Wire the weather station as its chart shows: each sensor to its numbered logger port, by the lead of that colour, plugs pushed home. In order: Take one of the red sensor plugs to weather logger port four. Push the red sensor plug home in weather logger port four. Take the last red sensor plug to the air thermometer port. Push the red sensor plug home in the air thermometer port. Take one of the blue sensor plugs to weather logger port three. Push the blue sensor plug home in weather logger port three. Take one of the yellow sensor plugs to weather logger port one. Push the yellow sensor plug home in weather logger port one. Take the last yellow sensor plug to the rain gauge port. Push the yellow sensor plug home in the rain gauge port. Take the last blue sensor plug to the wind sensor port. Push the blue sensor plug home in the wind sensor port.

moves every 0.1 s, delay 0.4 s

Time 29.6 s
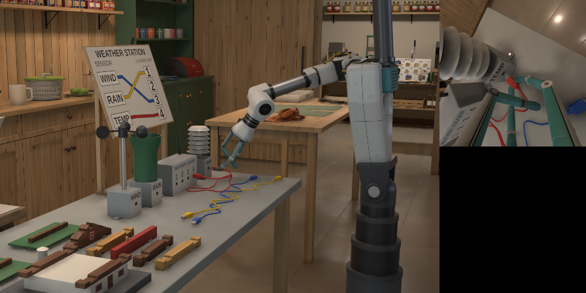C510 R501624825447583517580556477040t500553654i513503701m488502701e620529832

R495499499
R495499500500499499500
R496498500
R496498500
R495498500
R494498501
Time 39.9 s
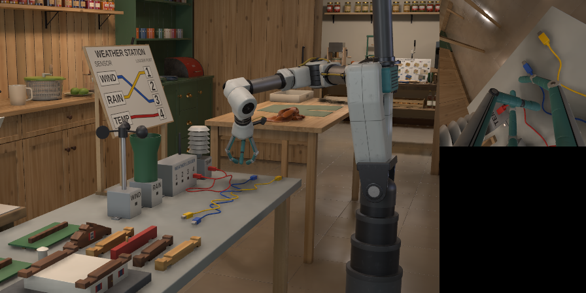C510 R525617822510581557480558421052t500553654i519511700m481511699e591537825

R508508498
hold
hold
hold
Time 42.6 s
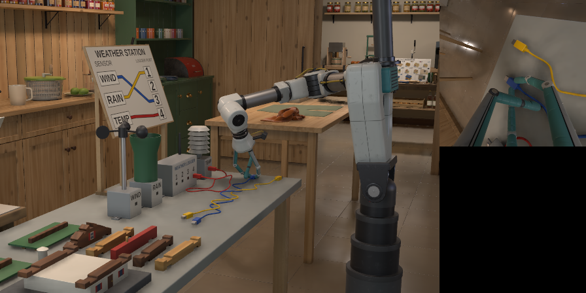C510 R534631826527584548460555427040t500553654i512502700m487503701e593544825

hold
R500485499500498500500e503491502
R499472497500494500500e506484504
R496460492500485501500
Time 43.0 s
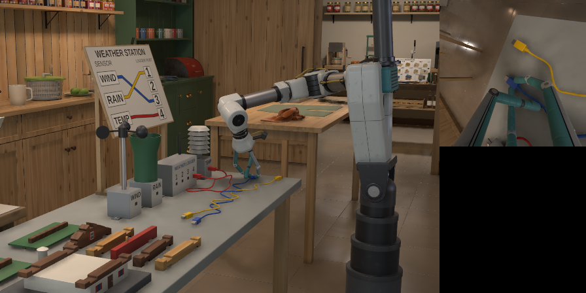C510 R534631826527584548460555427040t500553654i512503701m487503701e593544825

R494457488500477501500
R494467488500479501500
hold
hold
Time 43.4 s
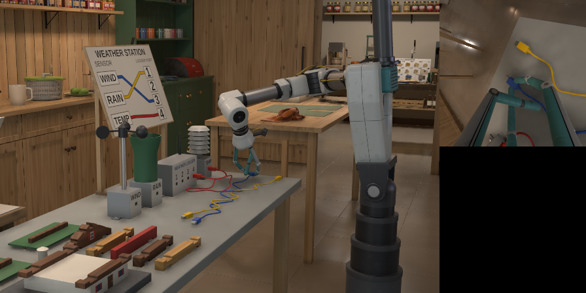C510 R533625825524584549464555424040t500553654i512503701m487503701e594540826

hold
hold
hold
R493496492500495500500
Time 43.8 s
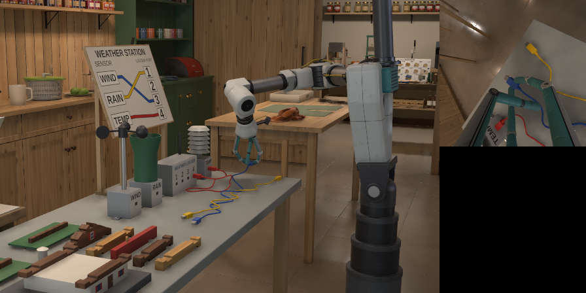C510 R531617823513584553478554419040t500553654i512503701m487503701e597536827

R485494484500489500500
R477492475500480500500
R473493469500473500500
R472494466500469500500
R472496465500466501500
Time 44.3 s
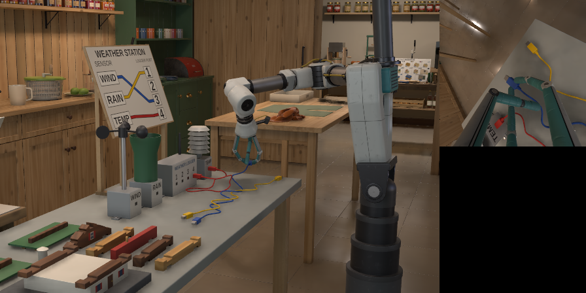C510 R529617821511584553481554418040t500553654i512503701m487503701e596536827

R472498464500466501500e496493499
R472499464500465501500e497495499
R471499464499465501500e497496498
R471500464499465501500e499497499
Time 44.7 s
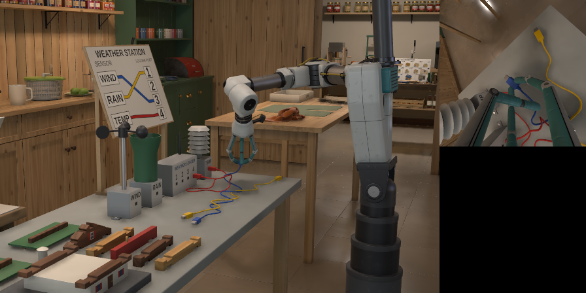C510 R519615811494584554508554416040t500553654i512503701m487503701e592535826

R471500465499465501500e500499499
R472500465500465501500
R471501466500466501500
R470504468500465501500
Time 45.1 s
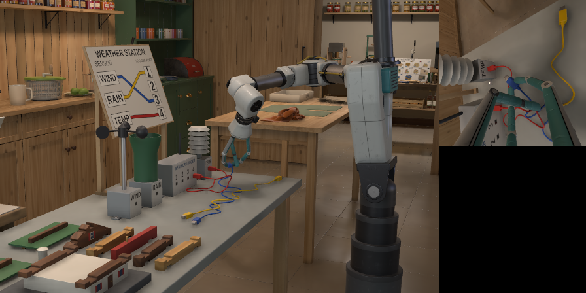C510 R508615800474584547538554425040t500553654i512503701m487503701e590533825

R468509473499465501500
R467515479499467501500
R471519489499475501500
R477519496500485501500e498508499
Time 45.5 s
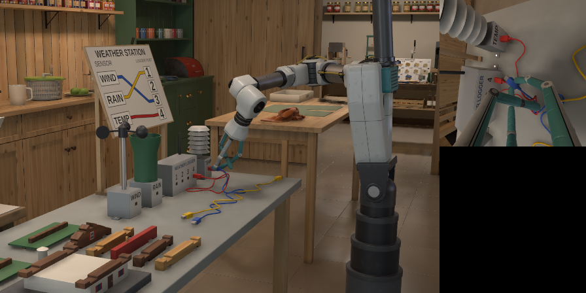C510 R498616788458584534563554445040t500553654i512503701m487503701e589533825

R486513500
hold
R498502499500499500500
hold
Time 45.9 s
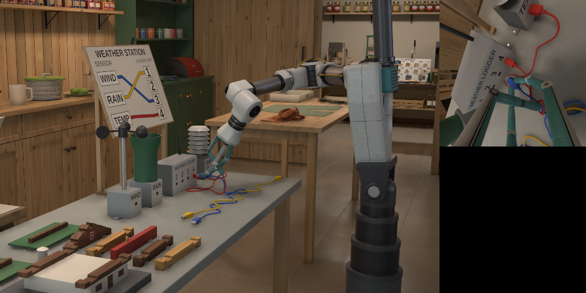C510 R487622783450584519577554466040t500553654i512503701m487503701e589536824

hold
hold
R498499499500500501500
R496499500500500502500
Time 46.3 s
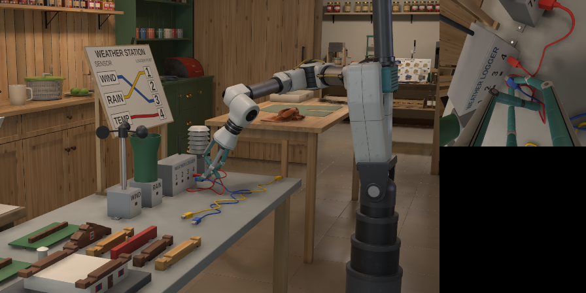C510 R486624783449584518578554467040t500553654i512503701m487503701e588536824

R494499501
R494499501501500502500
R494499501
R495499501
R495499501500500501500
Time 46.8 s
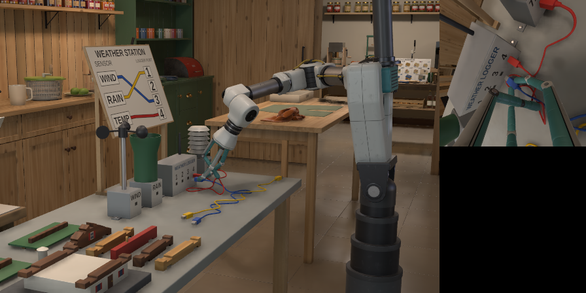C510 R484624783448584518577555467040t500553654i512503701m487503701e588537824

R496499501
R495498501
R495498501
R494497501
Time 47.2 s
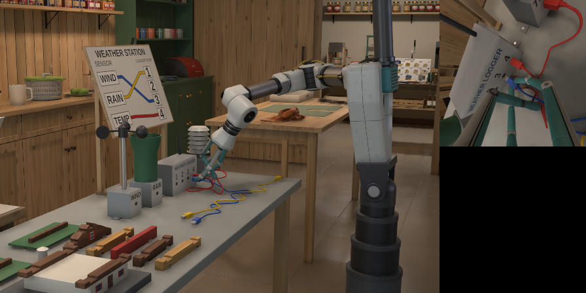C510 R483624784447583519576556468040t500553654i512503701m487503701e587537824

R494497502
R493497502
R493498503
R494498502
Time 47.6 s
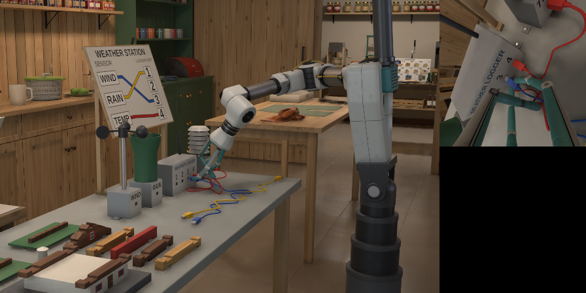C510 R481624784447583518576556468040t500553654i512504701m487504701e587537823

hold
hold
hold
Ri507504500m493504500
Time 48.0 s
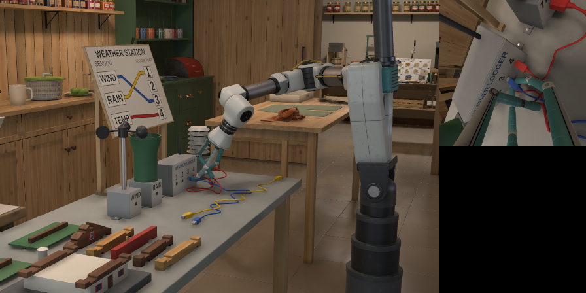C510 R480623785447583518576556468041t500553654i512506701m487506702e586537823

Ri511506500m489506500
Ri511505500m489506500
Ri505503499m495503499
Ri499500499m502499499
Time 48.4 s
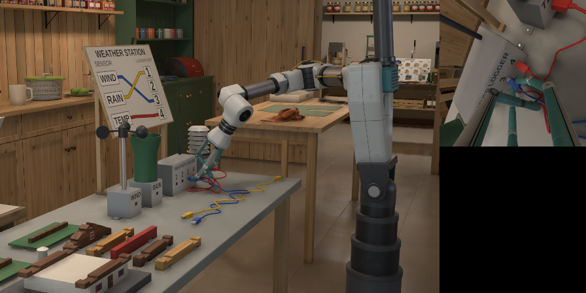C510 R479623785447583518576556468046t500553654i515509701m484508701e586537823

Ri497499499m504498499
hold
Rm502500499
hold
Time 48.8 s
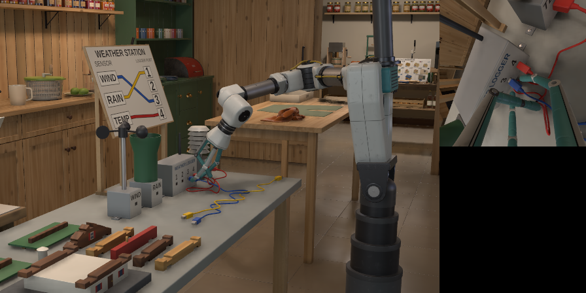C510 R479623785447583518576556468057t500553654i522513700m477512701e586537823

hold
R505501497503500505500
R510503494505500509500
R515505492508500513500
R516505492508500515500e512513504
R515505491508501515500e509514503
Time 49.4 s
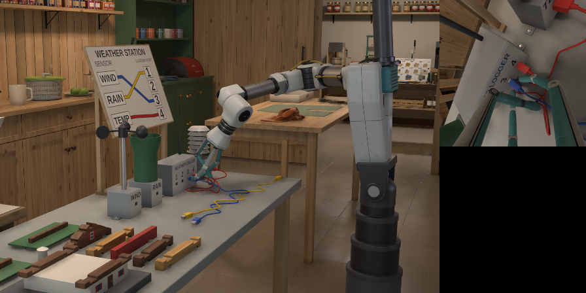C510 R479623785447582518576556468053t500553654i520512700m481511700e586537823

R513503492507501514500
R509502494
R505500496503500505500
hold
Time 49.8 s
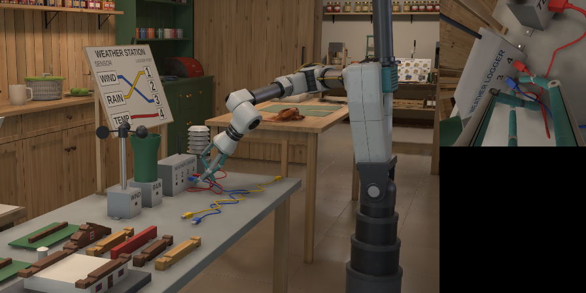C510 R482625784436573524568568473053t500553654i520512700m481511700e589541824

R501499498501500501500
hold
hold
hold
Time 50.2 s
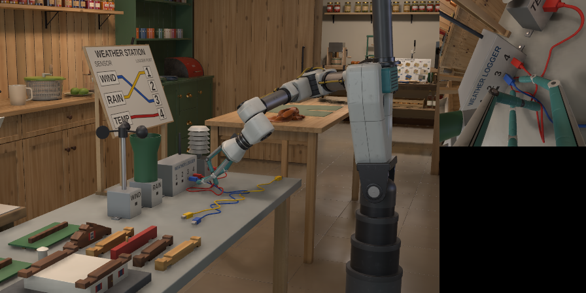C510 R484625783429565528560576476053t500553654i520512700m481511700e590544824

Ri488493499m512493499
hold
Ri488493499m512493499
Ri492495499m507496499
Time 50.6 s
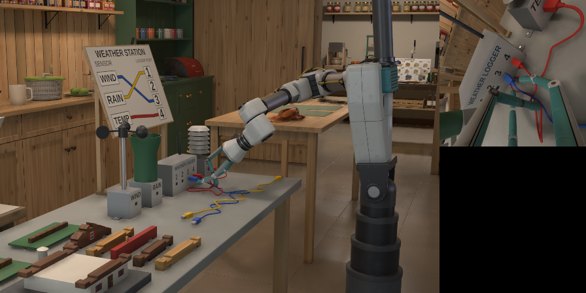C510 R484625783429564528560577476053t500553654i520512700m481511700e590544824

Ri492495498m507496498
Ri487493496m511494497
Ri483492493m515493495
Ri481492492m518494494
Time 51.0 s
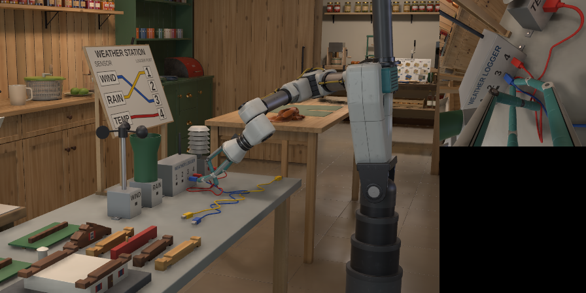C510 R485625783429564528560577476034t500553654i508504700m492504699e590544824

Ri480494492m520495492
Ri479496492m521497492
hold
hold
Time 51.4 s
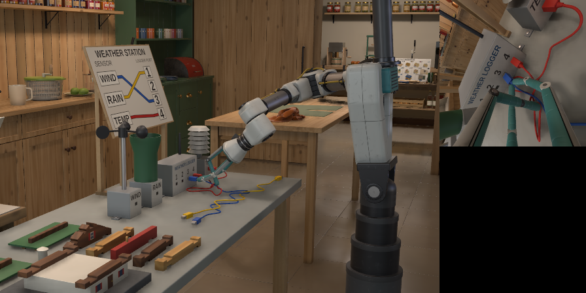C510 R485625782429565528560576476032t500553654i507501699m493501699e590544824

R497498501
R495498502
R493497503
R491497503
R490497504
R489497504
R488497505i495497498m504496498
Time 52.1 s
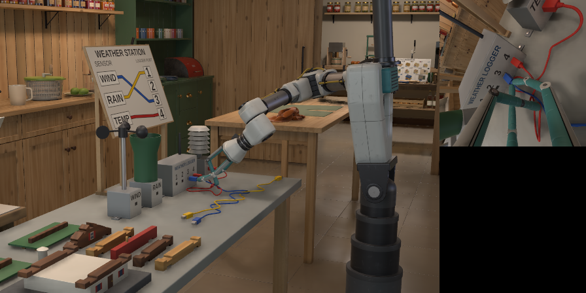C510 R485625783429565528560576476032t500553654i507502699m494502699e590544824

R488497505i493493496m506492496
R487498505i489488494m509487494
R487498505i488483493m512482493
Ri490481494m510481494
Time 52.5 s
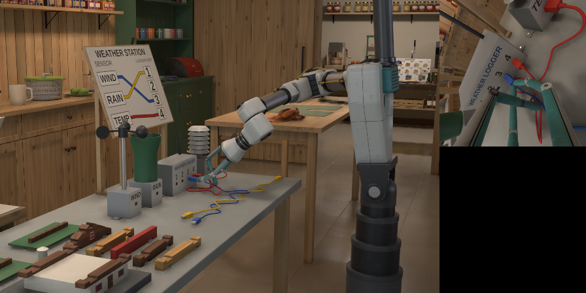C510 R484624783429565528560576476034t500553654i506506699m494506699e590543824

Ri491483495m509484495
hold
hold
hold
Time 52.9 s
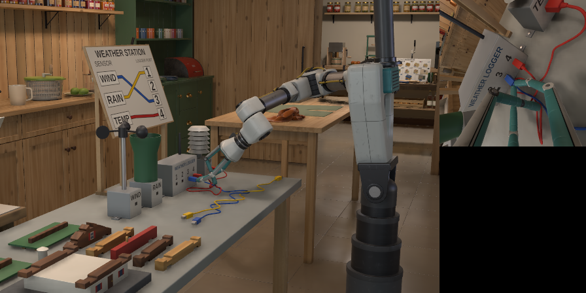C510 R483624784430566528561575476032t500553654i507503697m494502697e589543824

R493497502
R497498501
R500498500
R501498499
Ri495506501m505506501
Ri492512501m508513501
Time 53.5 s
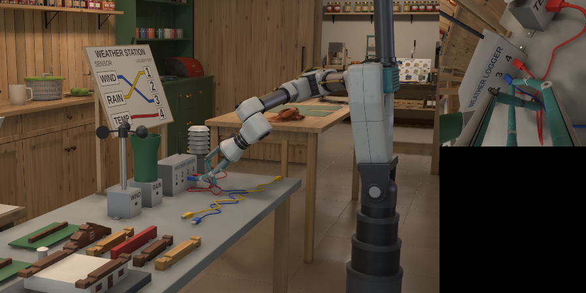C510 R483625783430566528561575476031t500553654i507500697m494500697e590544824

Ri491512500m508513501
Ri487510498m511511499
Ri485505496m513506497
Ri483499493m515500494
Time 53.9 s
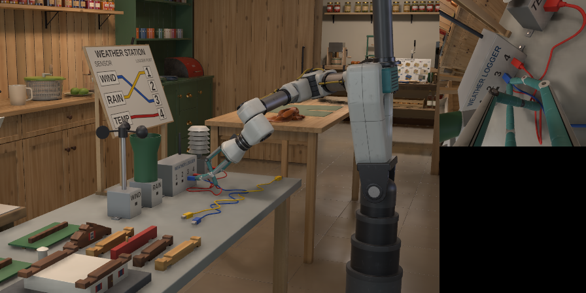C510 R483624783429564528560577476031t500553654i506502699m494502699e590544824

Ri503509498m495510498
Ri505510498
Ri506510499m494511499
Ri513506501m489507501
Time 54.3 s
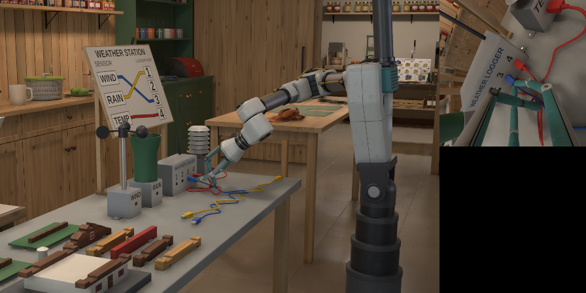C510 R483624783429564529559577476035t500553654i505508700m495507700e590544824

Ri509498502m492497502
Ri505495501m495494501
Ri501494500m499494500
Rm500497500
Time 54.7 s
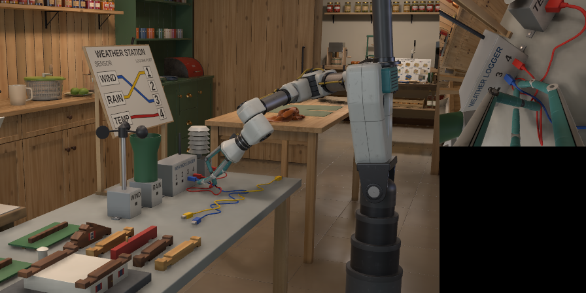C510 R483625783429564528560577476051t500553654i511517698m489518698e590544824

Ri500498500m500498500
hold
hold
R508485498e506490503
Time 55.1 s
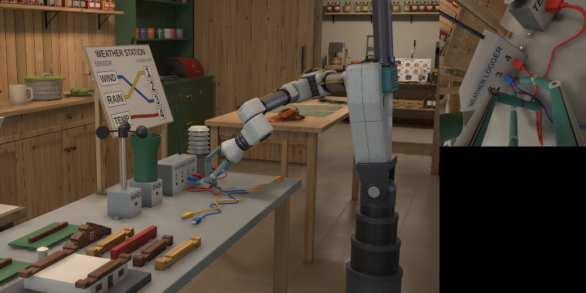C510 R483625783429564528560577476053t500553654i519512699m481512700e590544824

R517472497500503500500e511484506
R530465501498512500500e512485506
R539468507496523499500e506490503
R544477514494532498500e500495501
R546486520493537497500
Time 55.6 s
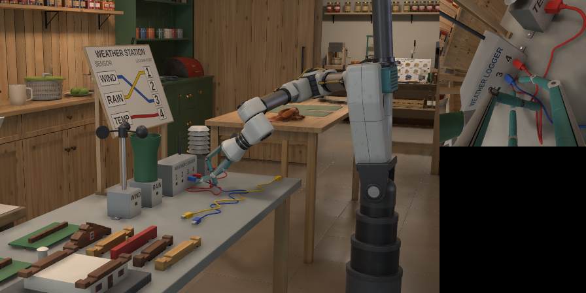C510 R485621783429564529559577476052t500553654i519511699m481511700e591542825

R547493522493539497500
R546496524493540497500
R546497525493541497500
R545498526493541497500
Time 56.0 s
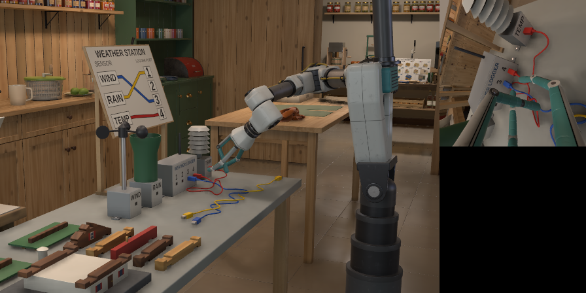C510 R499614788440567544551574455052t500553654i519511699m481511700e592540826

R545498527494541497500e505501503
R546498527494540497500e506491503
R545497528494540497500e509480505
R545498528493540497500e513474506
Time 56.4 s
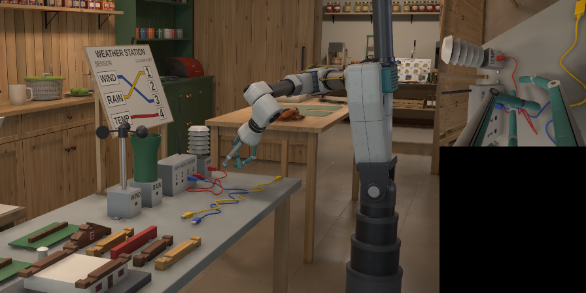C510 R515613798465573558527568432052t500553654i519511699m481511700e592542825

R545500529493540497500e518480507
R545503529493540497500
R545512529493539497500
R543521527493536498500
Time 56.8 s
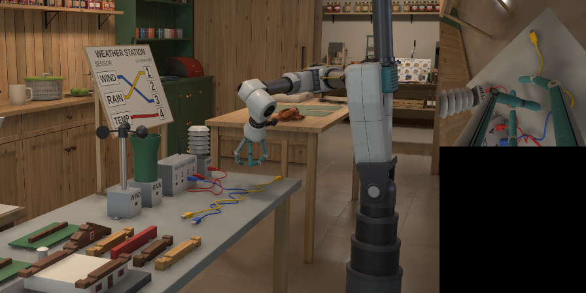C510 R531613807495579562497562421052t500553654i519511699m481511700e594538826

R536527521495526498500
R527526515
R517518508
R508509503
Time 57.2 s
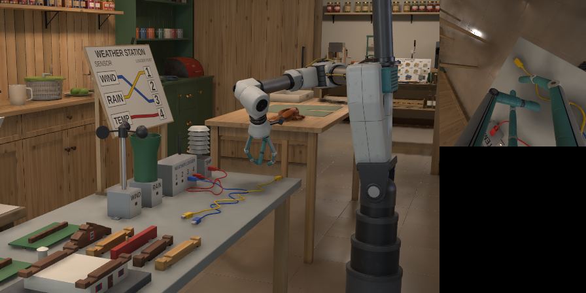C510 R547617816522583551465556425052t500553654i519511699m481511700e602537829

hold
hold
hold
hold
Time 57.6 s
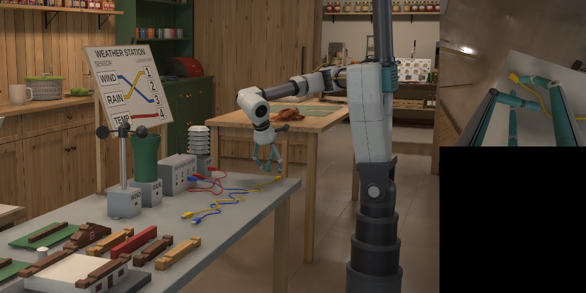C510 R554624820529584546456554429052t500553654i519511699m481511700e607540830

R504503503
R507507508500501501500
R509512510
R507515509
R505514505
R502511502
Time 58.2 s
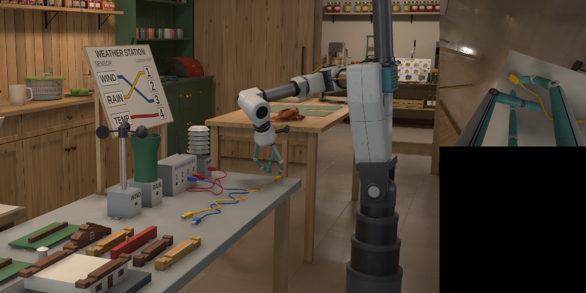C510 R555625821529584546456555429052t500553654i519511699m481511700e609540830

R501506500
hold
hold
hold
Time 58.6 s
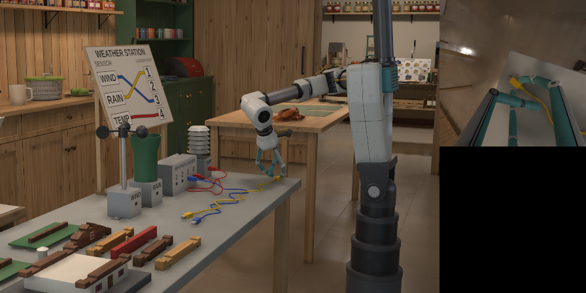C510 R557630824529584546455554429052t500553654i519511699m481511700e611542830

hold
Ri489493499m512493499
hold
Ri488493499m512493499
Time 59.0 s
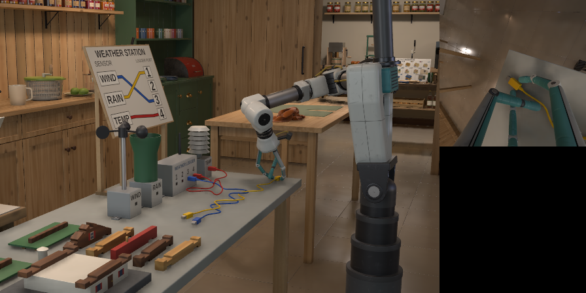C510 R557631824529584546455554429052t500553654i519511699m481511700e611542830

Ri487495498m514493497
Ri484496497m515494496
Rm514497496
Rm514500497
hold
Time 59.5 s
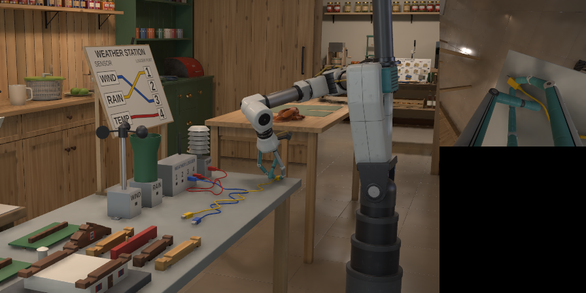C510 R557631824529584546455554429041t500553654i513505700m488505701e611542830

Rm514500496
hold
hold
R500485499501499500500
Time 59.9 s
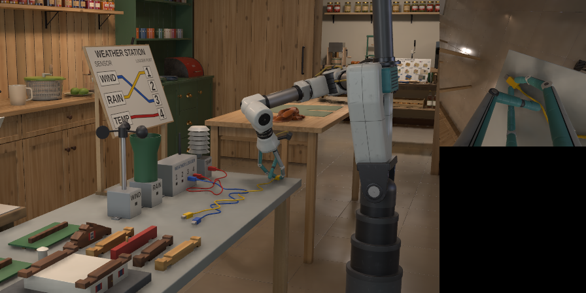C510 R557631824529584546455554429040t500553654i512504701m488503701e611542830

R499471497501496500500
R491457489501488500500e500481501
R484453481500480499500
R485463482501481499500
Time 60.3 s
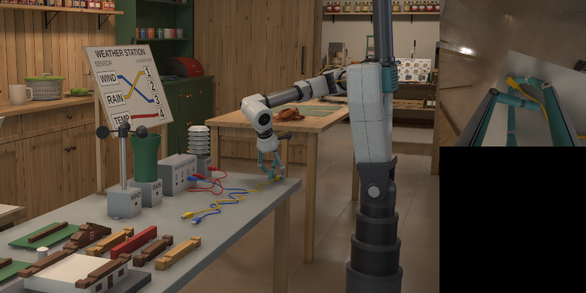C510 R557631824529584546455554429040t500553654i513504701m488503701e611542830

R490478488
hold
hold
hold
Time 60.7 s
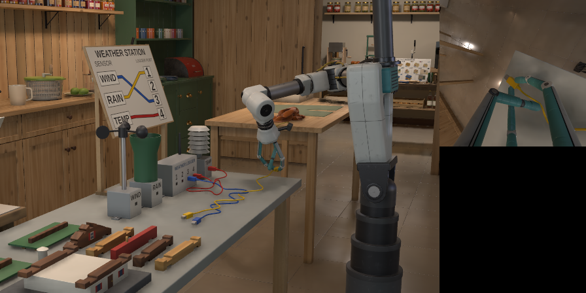C510 R554619821522584550465554424040t500553654i513504701m488503701e610536831

hold
R491497491500497500500
R480497482500492500500
R468496470500483499500
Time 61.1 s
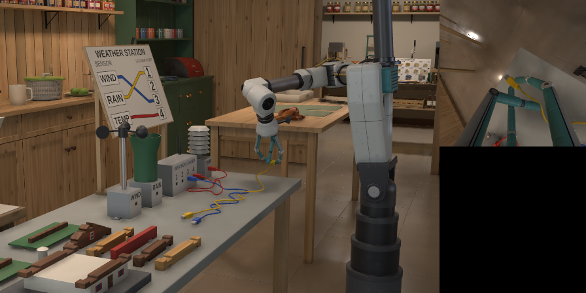C510 R552616819519583552471555422040t500553654i513504701m488503701e610535831

R459497461500475499500
R455497456500469499500
R454498454500467499500e462496488
R453499454500466499500e464495487
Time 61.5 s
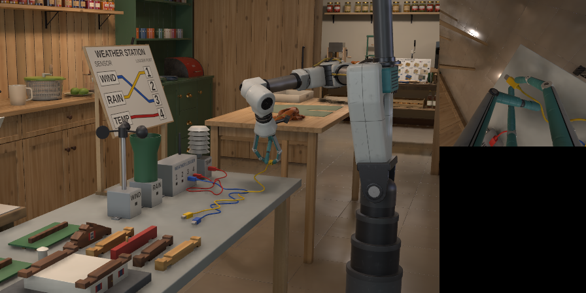C510 R546615815515583553477555420040t500553654i513504701m488503701e604535829

R453499454500466499500e466495486
R453499454500466500500e469496486
R454500454500466500500e472497486
R454500454500466500500e474498486
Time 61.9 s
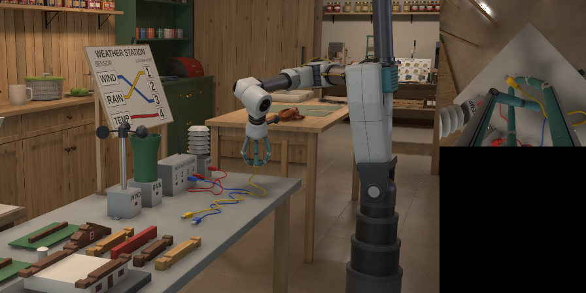C510 R531615802498583555507555417040t500553654i513504701m488503701e591534825

R453500455500466499500e476497487
R453499455500465499500e478496487
R453499456500465499500
R453500456500465500500
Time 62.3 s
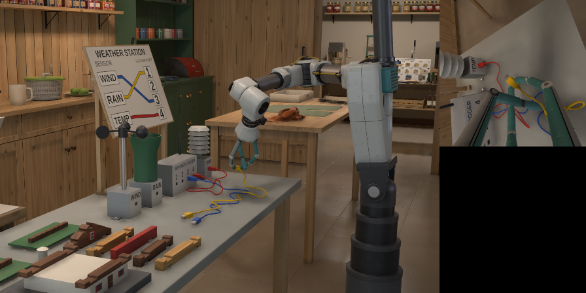C510 R514615787478583551537555425040t500553654i513504701m488503701e580533820

R452502457500466500500
R450508463500467500500
R451515470500469500500e488507491
R459519482500477500500
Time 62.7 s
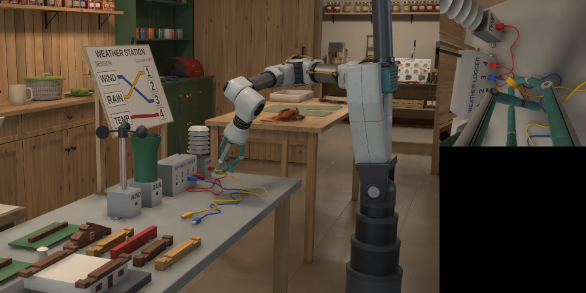C510 R498615772462584540563554445040t500553654i513504701m488503701e572532815

R471519493
R484513498
R493507500
hold
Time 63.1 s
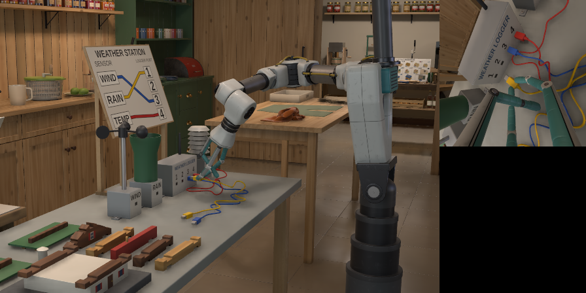C510 R480620761452584524579554471040t500553654i513504701m488503701e567534812

hold
hold
R498499501499500501500
R495499502498501501500
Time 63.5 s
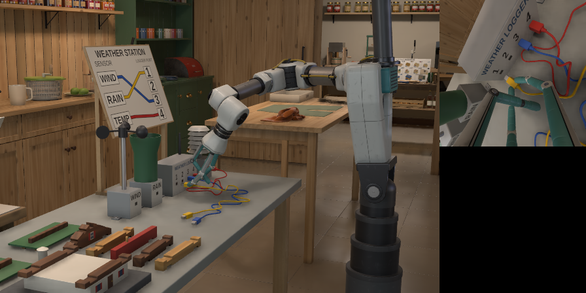C510 R477623761451584523580554473040t500553654i513504701m488503701e566536811

R493499503498502501500
R493499503498502501500
R494499502
R495499501
R496499501
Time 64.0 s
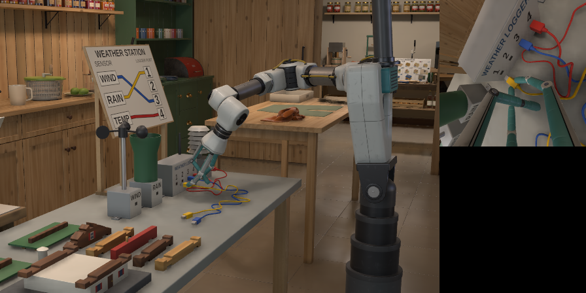C510 R476623762450584522579554471040t500553654i513504701m488503701e567536811

R496499501
R495498501
R495498501
R494498501
